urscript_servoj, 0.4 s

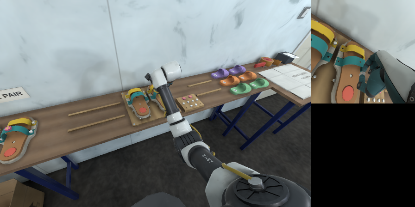R joints 41 18 89 0 -90 13, 595 -404 97, -4 -11 -99, 93 -37 1, 3, tips 18 32 106, 19 55 108, 7 44 68, -10 42 60, -22 40 54. Torso joints 272. Base. Head -30 40. Camera 113 -46 583, 60 -38 -71, -49 -87 5
servoj([0.7167, 0.3187, 1.5484, 0.0031, -1.5728, 0.2329])
rq_move(247)
set_thumb([0.018, 0.032, 0.106])
set_index([0.019, 0.055, 0.108])
set_middle([0.007, 0.044, 0.068])
set_ring([-0.010, 0.042, 0.060])
set_little([-0.022, 0.040, 0.054])
set_torso([0.272])
set_base([0.000, 0.000, 0.0000])
set_head([-0.5176, 0.6982])

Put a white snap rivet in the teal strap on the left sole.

servoj([0.8105, 0.1555, 1.4288, -0.0468, -1.5090, 0.0730])
rq_move(252)
set_thumb([0.017, 0.033, 0.106])
set_index([0.019, 0.053, 0.106])
set_middle([0.007, 0.044, 0.067])
set_little([-0.021, 0.040, 0.054])
set_head([-0.5147, 0.6993])
